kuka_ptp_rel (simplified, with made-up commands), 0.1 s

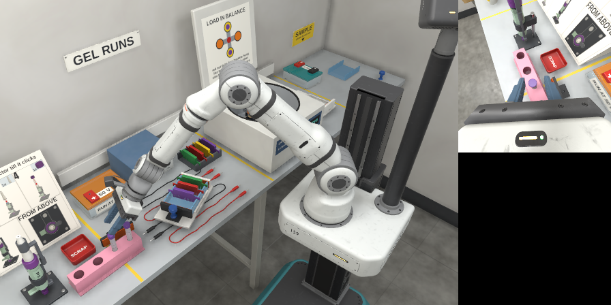R joints 51 40 104 90 16 69, 527 -476 155, 57 -27 -77, -42 -91 1, 40. Torso joints 537. Base. Camera 961 316 1117, -61 -48 -63, -62 78 0

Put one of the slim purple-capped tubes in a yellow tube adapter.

PTP_REL {A1 -0.04, A2 0.92, A3 -0.31, A4 1.57, A5 0.38, A6 -2.02}
